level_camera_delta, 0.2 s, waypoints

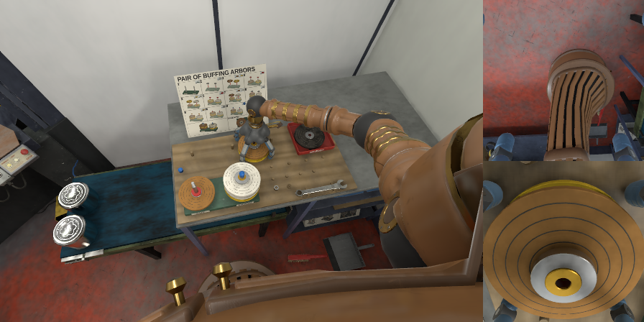R 60 956 621, 0 100 0, -55 0 -84, 164, tips 0 -92 180, 92 0 179, 0 92 179, -92 0 179. L -617 629 -328, 0 100 0, -79 0 61, 195, tips 0 110 179, 110 0 179, 0 -110 179, -110 0 179. Base. Head -17 60. Camera 988, 0 87 49, 100 0 0

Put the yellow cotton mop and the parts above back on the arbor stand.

R500501500500500500480t500510500i489500500m500489500r511500500 L500500500 B500500500
